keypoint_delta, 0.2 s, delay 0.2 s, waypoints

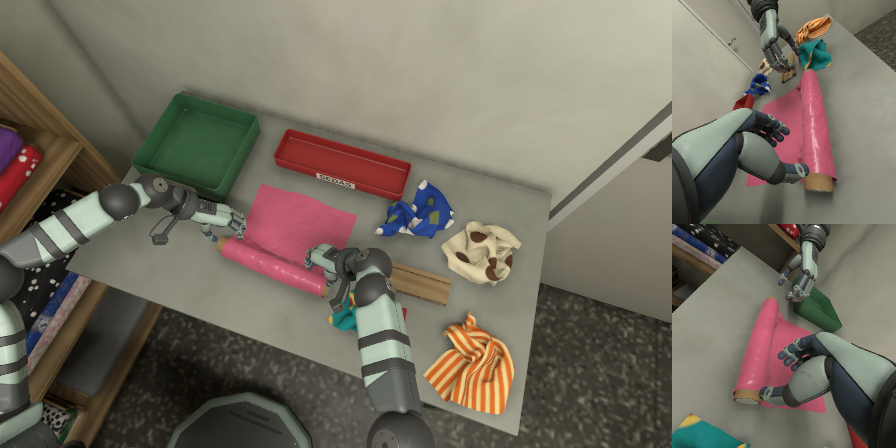R -42 854 263, -15 98 -12, -71 -2 71, 45, tips 12 11 105, 18 68 106, 3 68 105, -11 68 102. L -262 853 355, 6 98 -17, -99 4 -13, 46, tips 12 -10 104, 18 -69 106, 3 -69 105, -11 -69 102. Base. Camera 957, -1 91 41, 100 1 0

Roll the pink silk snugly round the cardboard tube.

R502485466502508524514496556t500496500i500503500m500503500r500503500 L478483476511508521521496551t500505500i500496500m500497500r500496500 B500500500
